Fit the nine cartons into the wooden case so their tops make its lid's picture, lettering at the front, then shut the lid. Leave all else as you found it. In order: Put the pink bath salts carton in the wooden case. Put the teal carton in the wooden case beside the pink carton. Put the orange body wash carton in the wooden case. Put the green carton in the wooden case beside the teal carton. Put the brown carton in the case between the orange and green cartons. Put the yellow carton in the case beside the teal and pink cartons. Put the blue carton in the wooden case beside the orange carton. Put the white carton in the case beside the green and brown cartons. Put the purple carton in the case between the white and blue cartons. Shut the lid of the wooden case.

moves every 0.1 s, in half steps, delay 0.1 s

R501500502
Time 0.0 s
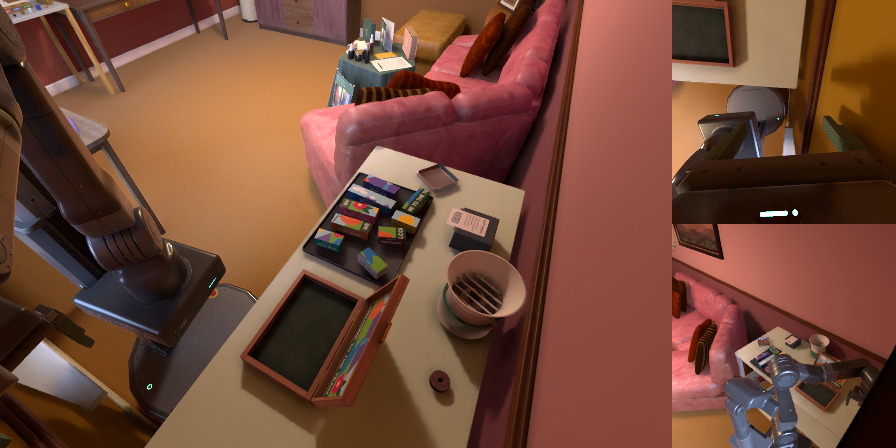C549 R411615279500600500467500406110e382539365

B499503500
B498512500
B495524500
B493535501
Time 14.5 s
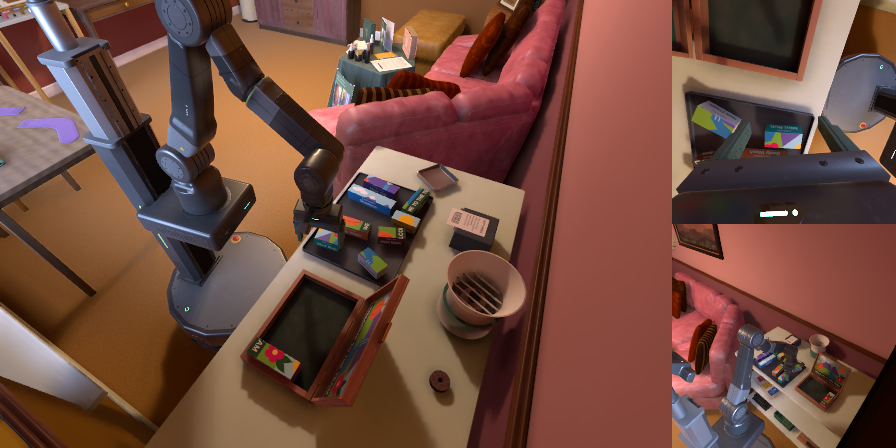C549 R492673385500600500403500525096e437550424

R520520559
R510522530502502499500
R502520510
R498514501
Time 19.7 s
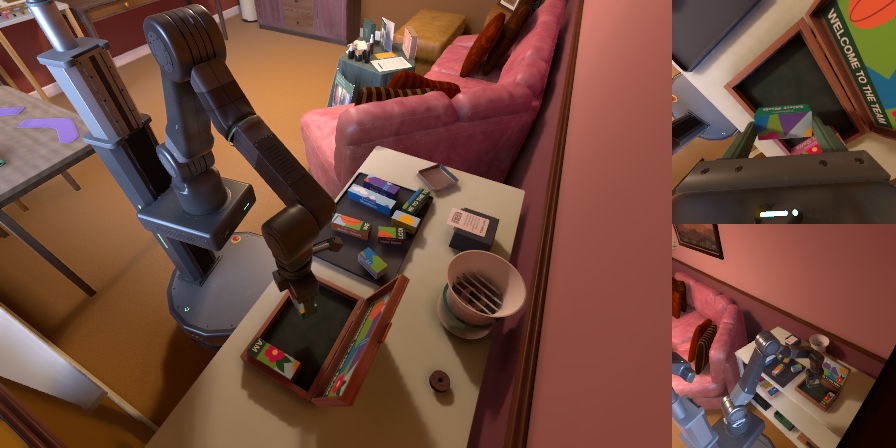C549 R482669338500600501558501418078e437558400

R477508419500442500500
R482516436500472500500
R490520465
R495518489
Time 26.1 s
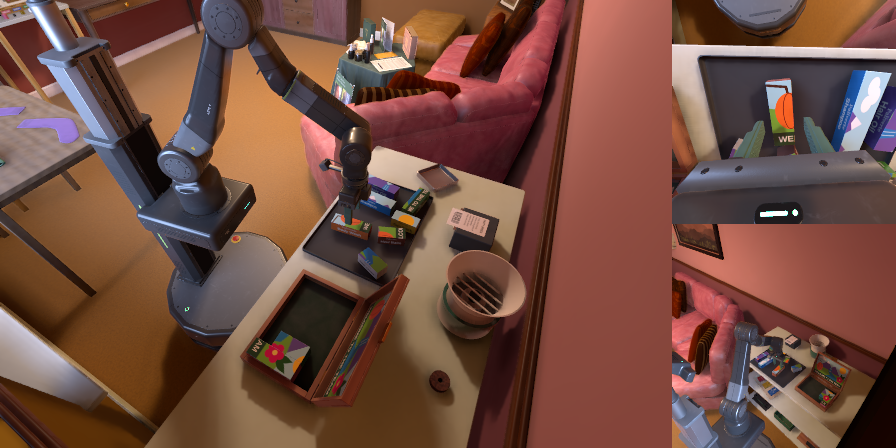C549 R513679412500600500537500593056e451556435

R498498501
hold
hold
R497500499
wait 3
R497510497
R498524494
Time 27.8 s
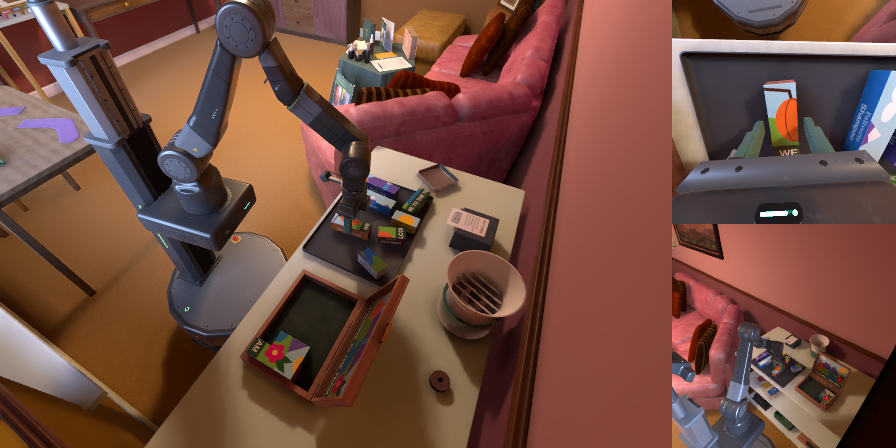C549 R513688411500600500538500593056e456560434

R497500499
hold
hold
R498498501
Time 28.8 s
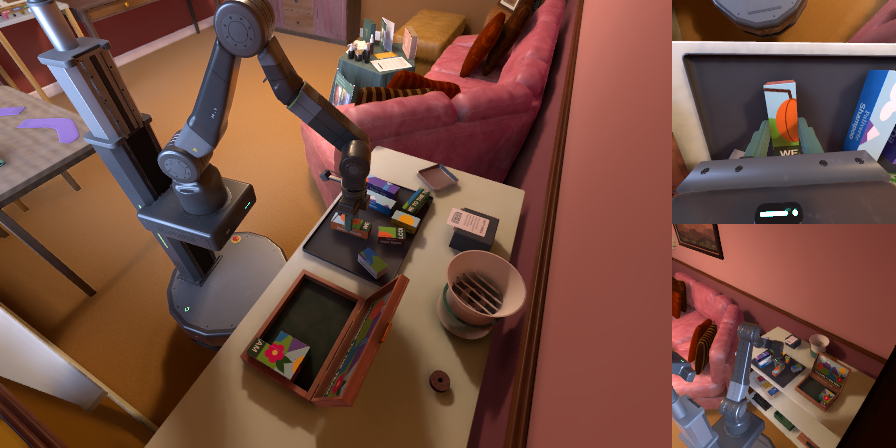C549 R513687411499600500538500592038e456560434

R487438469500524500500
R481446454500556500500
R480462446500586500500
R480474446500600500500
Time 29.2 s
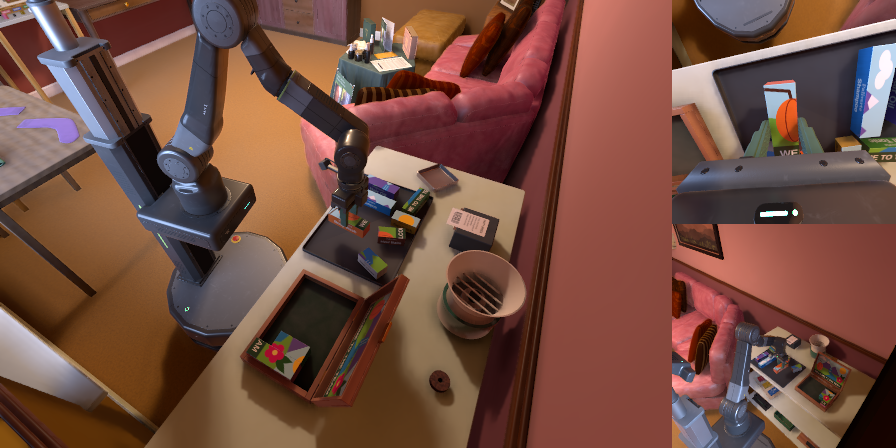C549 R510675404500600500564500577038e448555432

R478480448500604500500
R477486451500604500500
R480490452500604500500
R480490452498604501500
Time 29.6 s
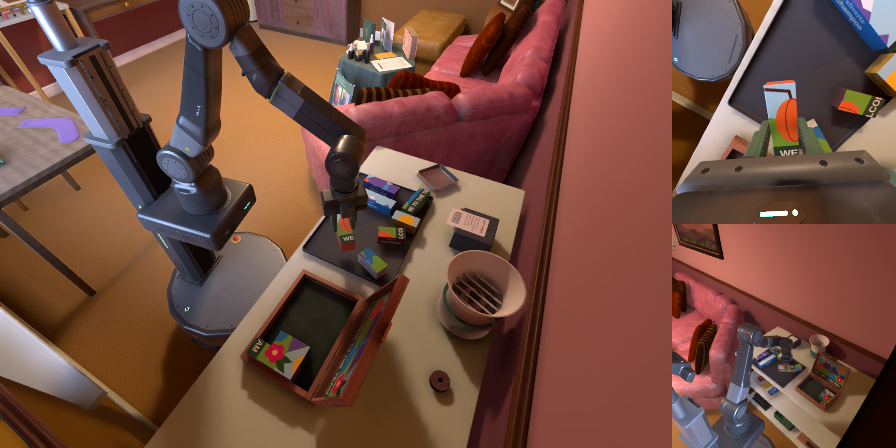C549 R506672393500600501599500512038e444553427

R479492450498604501500
R479492450500604500500
R479492450500604500500
R479492450500604500500
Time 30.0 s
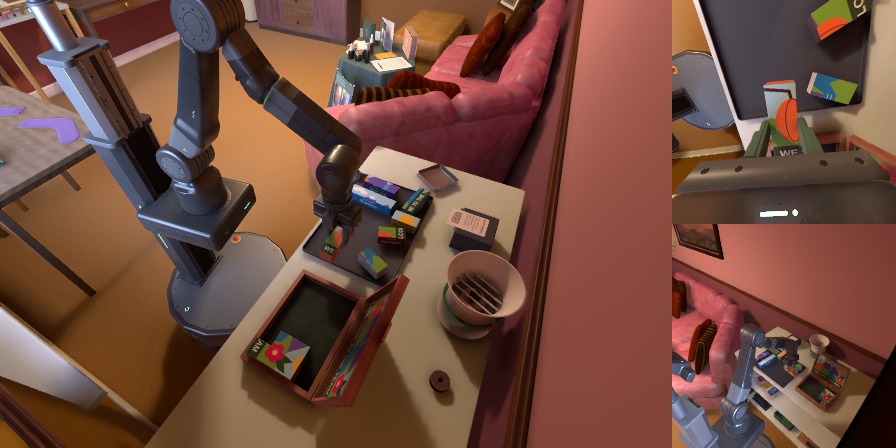C549 R502671382500600501580500439038e443553423

R479492450498606501500
R479494450498606501500
R479494450500604500500
R477496445500602500500
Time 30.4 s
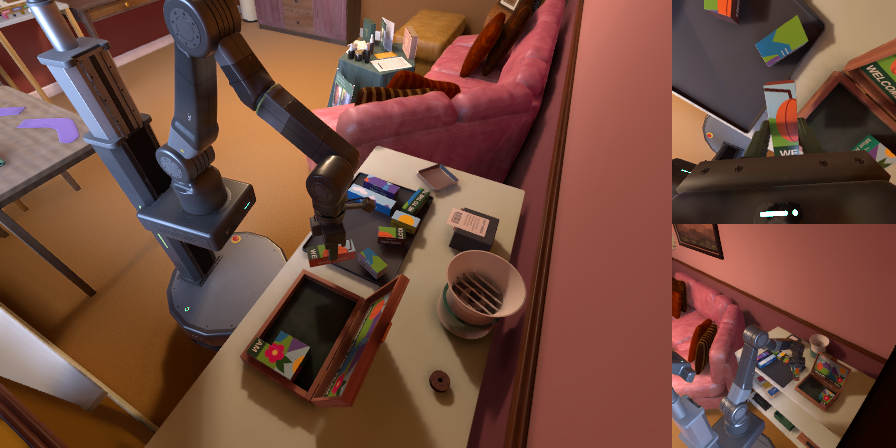C549 R498670372500600500524500403038e441553418

R475498439500596500500
R474508437500570500500
R476516443500540500500
R485520465
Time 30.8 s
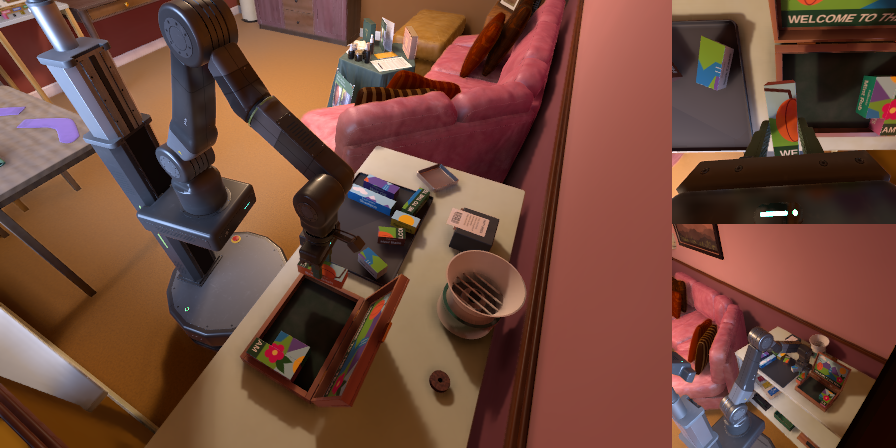C549 R493671358500600501456500410038e441555411

R493520488498504501500
R498512501
R499508503
hold
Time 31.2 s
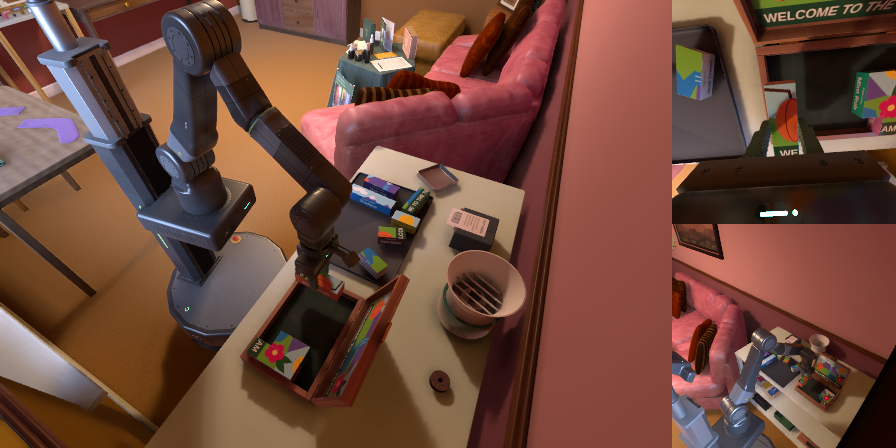C549 R492674355500600500452500412038e442557407

hold
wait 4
R497504503
R497510503
R497518503
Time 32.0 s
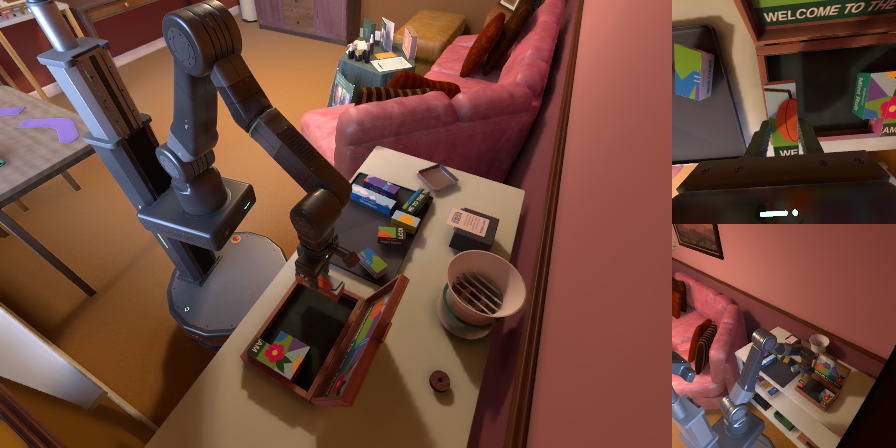C549 R491675355500600500452500412038e443558407

R498522501
R500524500
R499524503
R498526505
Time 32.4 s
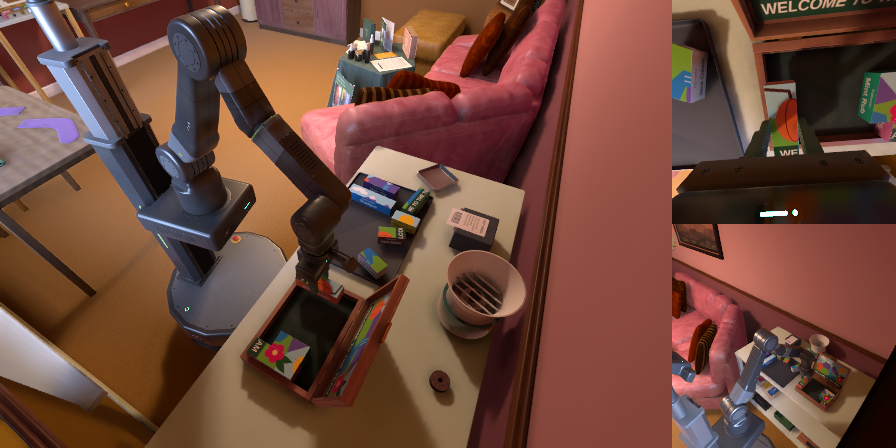C549 R491680355500600500452500412038e445559406

R497524508
R498516505
R499508503500500500504
hold
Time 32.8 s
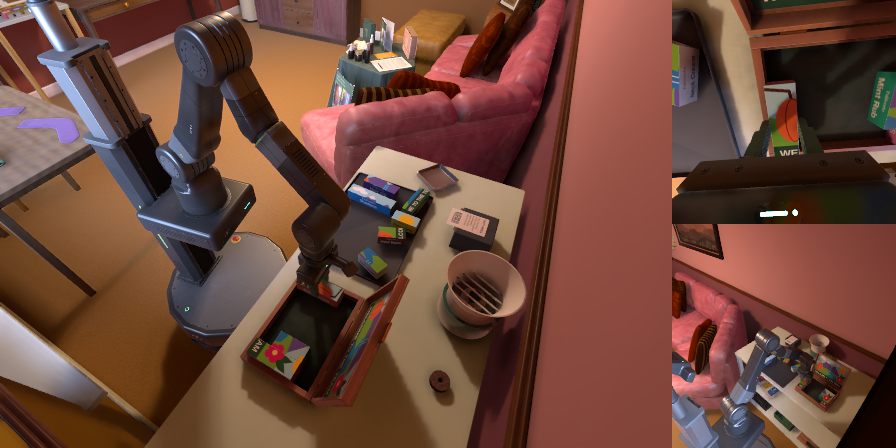C549 R491686356500600500452500412038e447561405

hold
hold
hold
hold
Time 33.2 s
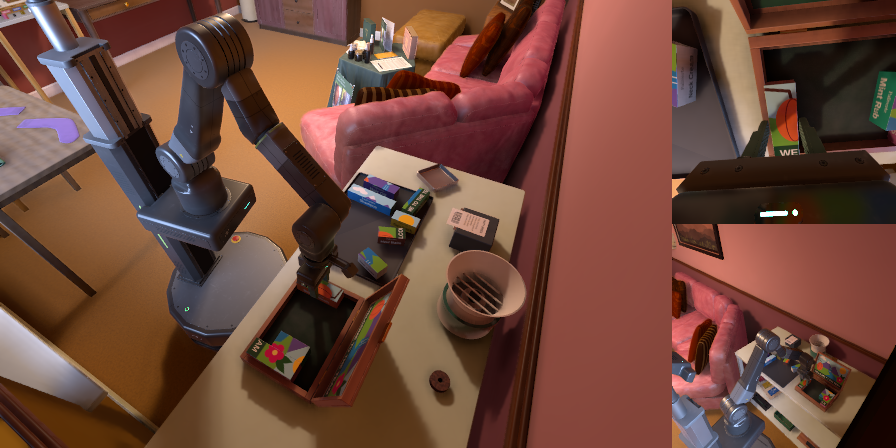C549 R491686356500600500452500412042e448562404

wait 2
R499486503
R500470504
R511458515
R526456530499498498500
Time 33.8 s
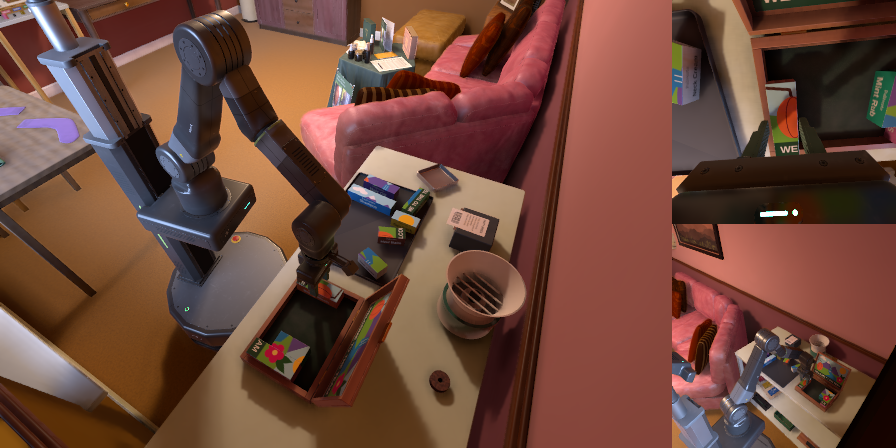C549 R491683356499600500452500412042e446560405

R552462556500486500500
R572470578500474500514
R585480595500458500500
R587486600502444499500
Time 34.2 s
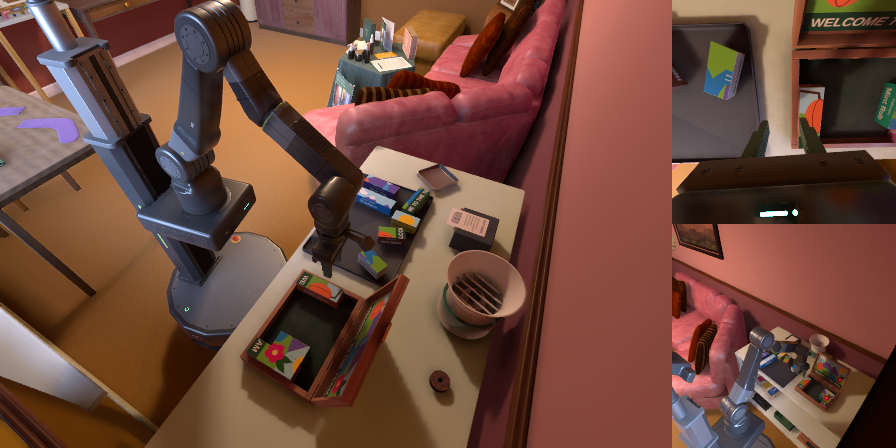C549 R502675367500600500461500408042e447558413

R590490601502436499500
R592494600500436500500
R592496600500436500500
R591496599502436499500
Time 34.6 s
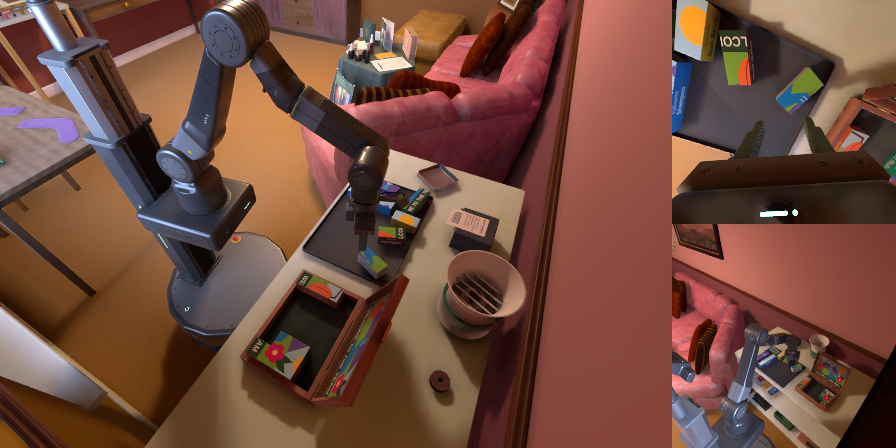C549 R521673388499600500504500400056e455561424

R589494599502436499500
R589494599501436497500
R590496601501438497500
R589498599502440499500
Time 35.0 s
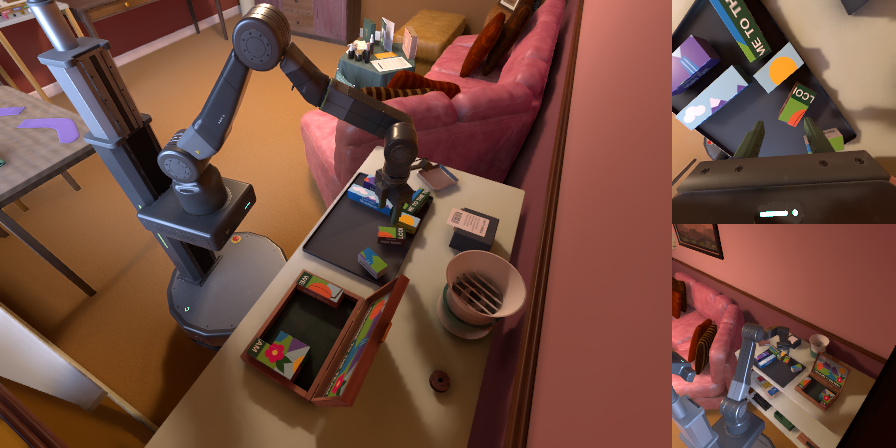C549 R538673407499600500545500410056e465567434

R588502596500452500500
R583506589499466498500
R564514571501480497500
R543520547
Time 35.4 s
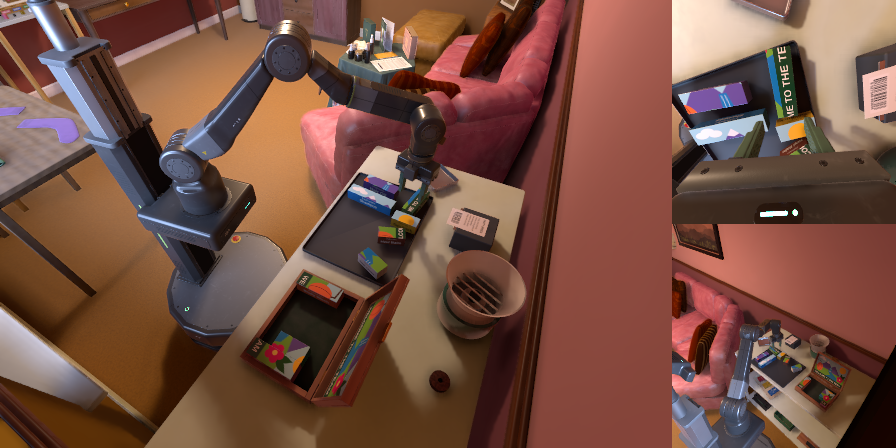C549 R557673428499600500576500435056e476578444

R521522524
R506518508
R497512499
R497506497500500500500
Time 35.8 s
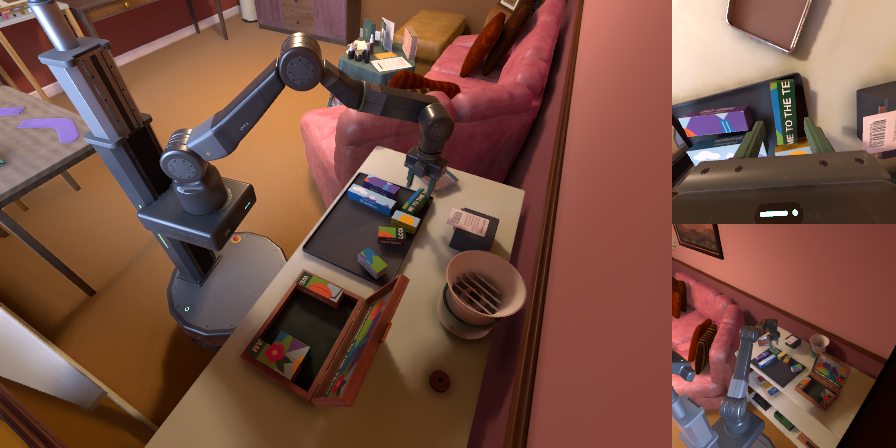C549 R566678437500600500579500439056e480584447

hold
R499500498
hold
hold
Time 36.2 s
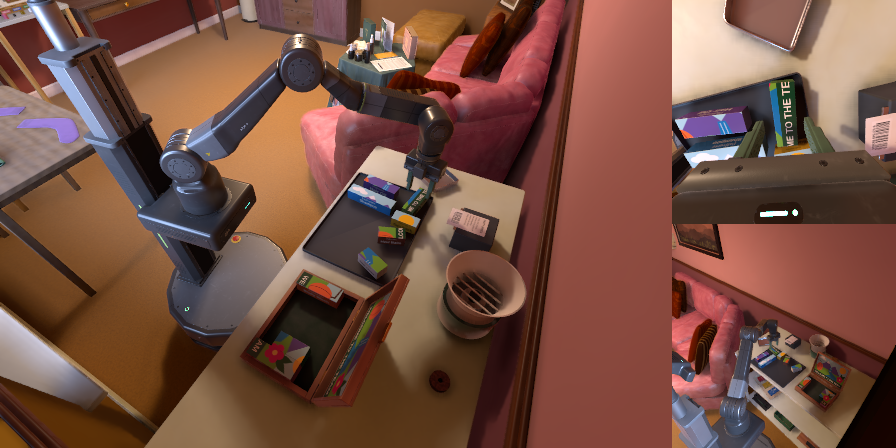C549 R566679437500600500580500439056e481585447

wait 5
R496510495
R497522493
R498532494
R499534498
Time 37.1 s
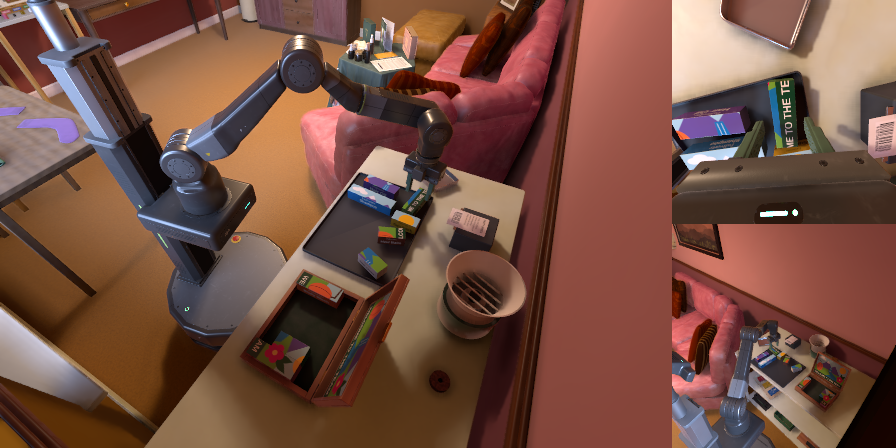C549 R566681436500600500580500439056e481586447

R497528499
R497516499
R497508499
R498504501
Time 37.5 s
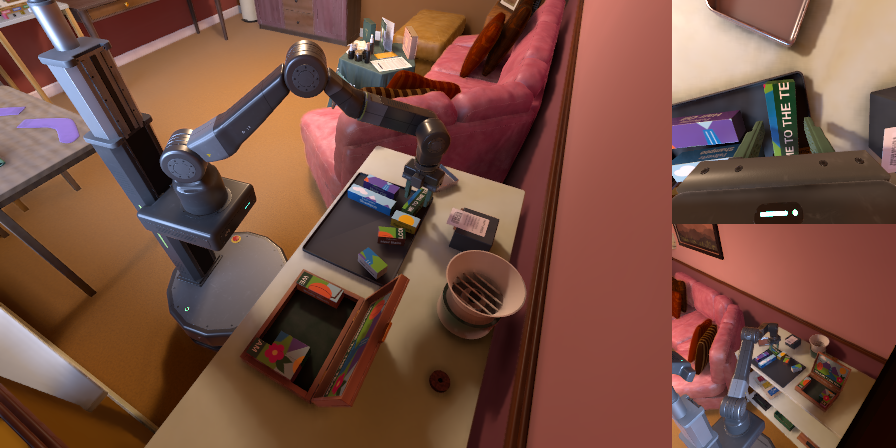C549 R566687436500600500579500439056e483588447

hold
hold
R497498499500500500481
hold
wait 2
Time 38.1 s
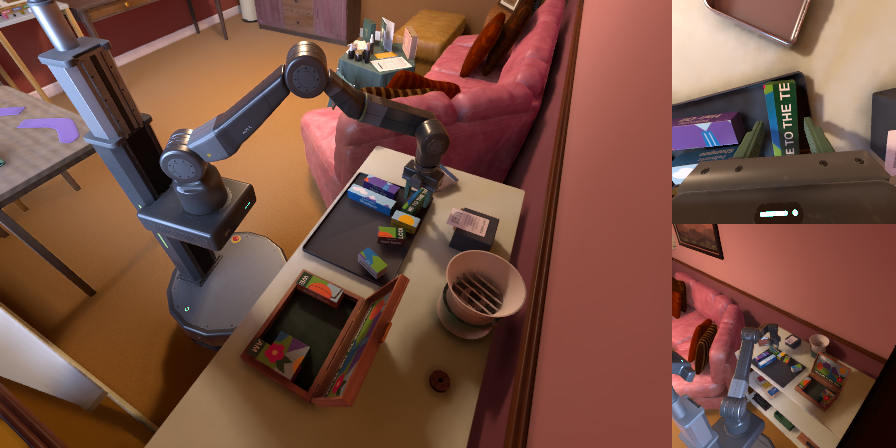C549 R566688436500600500579500439056e483588447

hold
hold
R499500498500500500497
hold
R497498499500500500496
R497498499500500500509
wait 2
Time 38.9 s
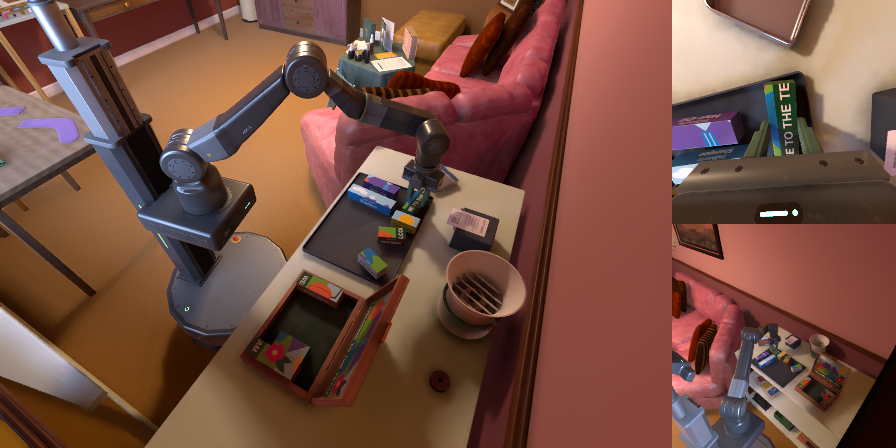C549 R566688436500600500580500439038e483589447

R497500499500500500490
R497500499500500500509
hold
hold
hold
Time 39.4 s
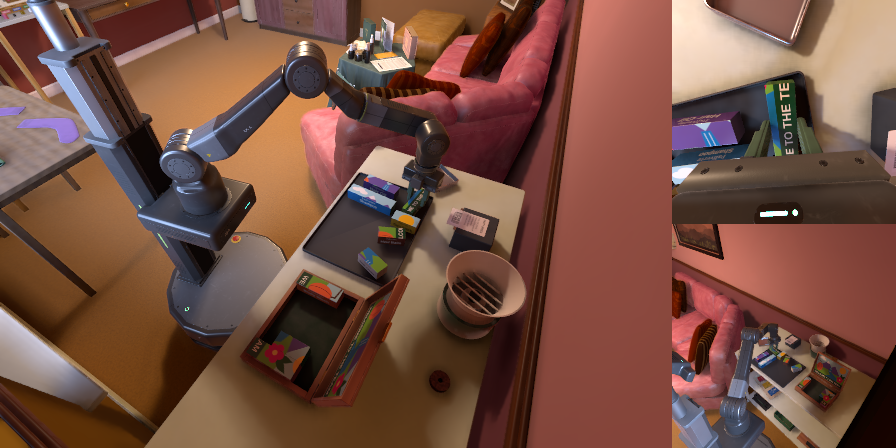C549 R566689436499600500580500439037e483589447

hold
hold
R497498499500500500497
R497498499500500500509
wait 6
R497484499
R497464499
R494430496500502500500
